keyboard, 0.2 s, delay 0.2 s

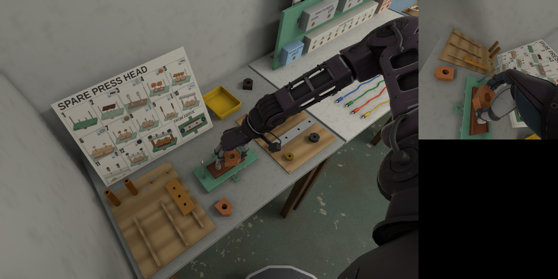R 32 638 387, 0 100 0, -100 0 -9, 43, tips 13 11 105, 20 67 105, 6 67 106, -8 35 47, -18 35 42. Base. Camera 741, -5 81 58, 100 6 0

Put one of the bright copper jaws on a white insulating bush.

> a15 r1 w4 q11 x15
